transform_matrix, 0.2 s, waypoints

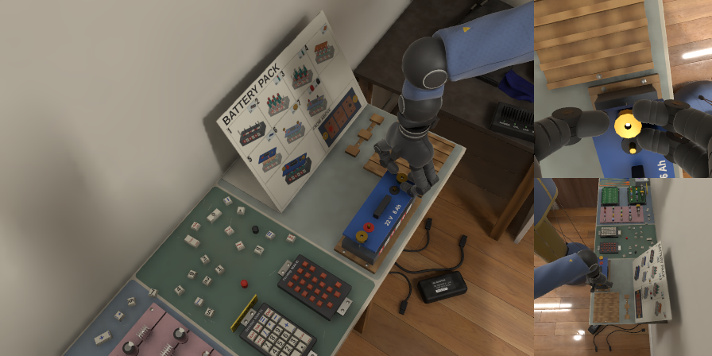R 624 -388 89, 1 1 -100, -100 0 -1, 23, tips 0 -24 159, 15 18 157, -15 25 160. Base. Camera 263 183 1092, 47 -28 -83, -62 -78 -9
matrix: -0.005 -1.000 0.005 0.624 -1.000 0.005 0.005 -0.388 -0.005 -0.005 -1.000 0.089; gripper: 0.023; thumb: 0.000 -0.024 0.159; index: 0.015 0.018 0.157; middle: -0.015 0.025 0.160
base: 0.000 0.000 0.000

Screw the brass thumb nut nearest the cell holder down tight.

matrix: -0.003 -1.000 0.005 0.622 -1.000 0.003 0.005 -0.384 -0.005 -0.005 -1.000 0.097; gripper: 0.028; thumb: 0.000 -0.024 0.158; index: 0.015 0.031 0.162; middle: -0.015 0.023 0.160
